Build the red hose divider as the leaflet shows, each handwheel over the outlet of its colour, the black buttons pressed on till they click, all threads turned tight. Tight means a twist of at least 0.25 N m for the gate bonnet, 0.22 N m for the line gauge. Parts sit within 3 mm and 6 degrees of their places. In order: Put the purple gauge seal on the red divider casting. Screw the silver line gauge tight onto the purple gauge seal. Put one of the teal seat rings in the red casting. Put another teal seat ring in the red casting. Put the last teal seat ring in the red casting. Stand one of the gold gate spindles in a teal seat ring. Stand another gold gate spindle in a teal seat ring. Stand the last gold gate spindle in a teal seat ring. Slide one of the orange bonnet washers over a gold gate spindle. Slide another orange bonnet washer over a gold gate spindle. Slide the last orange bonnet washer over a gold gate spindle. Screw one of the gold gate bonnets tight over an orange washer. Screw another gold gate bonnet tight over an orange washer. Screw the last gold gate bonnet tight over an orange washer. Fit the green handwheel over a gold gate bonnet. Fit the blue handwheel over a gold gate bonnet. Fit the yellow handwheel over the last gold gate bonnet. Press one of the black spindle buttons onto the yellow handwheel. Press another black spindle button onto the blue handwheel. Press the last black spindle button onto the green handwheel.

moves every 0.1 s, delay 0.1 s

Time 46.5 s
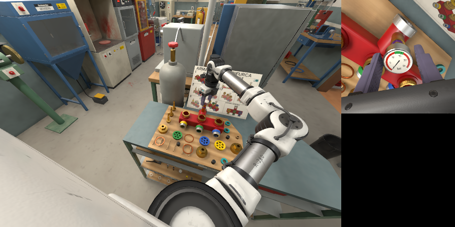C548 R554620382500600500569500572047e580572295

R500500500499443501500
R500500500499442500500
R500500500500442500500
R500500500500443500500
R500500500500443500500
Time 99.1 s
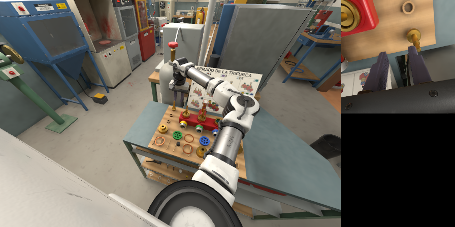C548 R509625395500600499406500533030e555572318

R489517509
R497511503
hold
hold
hold
R500505500
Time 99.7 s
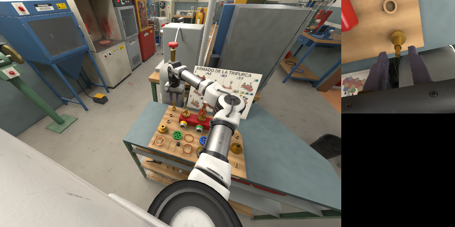C548 R506630398500600500406500533030e552575320

R500512500
R500522500
R500527500
R500524499
R500516499
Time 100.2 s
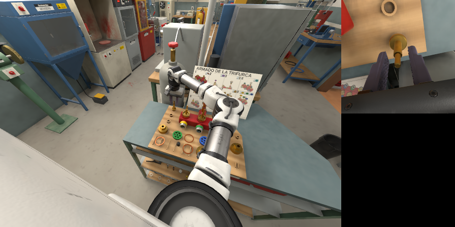C548 R506639398500600500406500533030e552580320

R500508500
hold
hold
R500500500500500499478
hold
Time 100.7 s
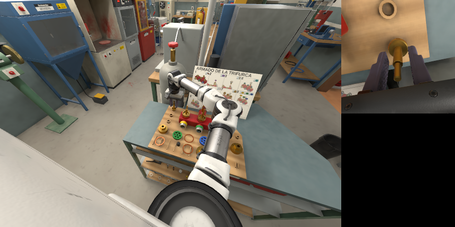C548 R506642398500600500406500533030e552581320

hold
R500500500
hold
hold
hold
